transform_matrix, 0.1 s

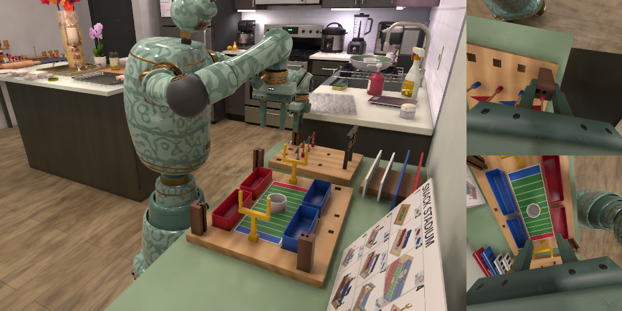R 432 -272 271, 0 0 -100, -96 26 0, 46. L 502 196 102, 0 0 -100, 33 94 0, 30. Base. Camera 502 -1142 566, -19 89 -41, 98 21 0
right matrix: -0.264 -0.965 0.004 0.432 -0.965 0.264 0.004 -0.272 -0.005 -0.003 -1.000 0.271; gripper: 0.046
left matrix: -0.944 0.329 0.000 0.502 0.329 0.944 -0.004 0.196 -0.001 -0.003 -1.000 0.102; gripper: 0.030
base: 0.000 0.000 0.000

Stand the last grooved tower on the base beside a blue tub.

right matrix: -0.263 -0.965 0.004 0.432 -0.965 0.263 0.004 -0.272 -0.005 -0.003 -1.000 0.271
left matrix: -0.944 0.329 0.002 0.501 0.329 0.944 -0.004 0.196 -0.003 -0.003 -1.000 0.111; gripper: 0.001
